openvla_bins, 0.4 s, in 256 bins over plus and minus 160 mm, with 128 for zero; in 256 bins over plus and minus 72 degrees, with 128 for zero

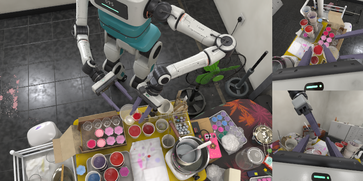R -59 64 1183, 69 70 -19, -72 63 -30, 72. L 3 125 1154, -40 73 56, -71 -63 32, 47. Camera 1347, 0 -43 -90

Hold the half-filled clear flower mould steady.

131 130 128 128 128 128 143 127 126 128 128 128 129 89
